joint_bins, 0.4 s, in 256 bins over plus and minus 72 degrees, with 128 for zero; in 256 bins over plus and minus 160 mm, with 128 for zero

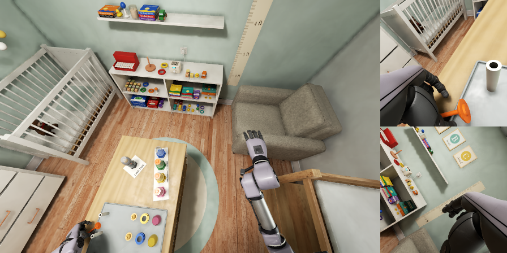R joints -25 12 128 -25 -43 16, 408 -369 1163, 42 -38 -82, 89 2 45, 96, tips 15 -12 123, 26 105 124, 5 106 125, -16 106 122, -40 102 103. L joints -24 38 60 51 -19 19, 172 614 825, -9 -22 -97, -75 -62 21, 27, tips 15 -18 124, 23 -76 126, 5 -44 74, -11 -40 66, -27 -37 59. Torso joints 784. Base. Camera 224 -12 1800, 48 -9 -87, -19 -98 0

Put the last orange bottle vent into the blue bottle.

128 128 128 128 128 128 255 128 128 128 128 128 128 128 128 128 128 128 128 128 128 128 133 125 120 135 129 117 72 128 128 128 128 128 128 128 128 128 128 128 128 128 128 128 128 128 128 128
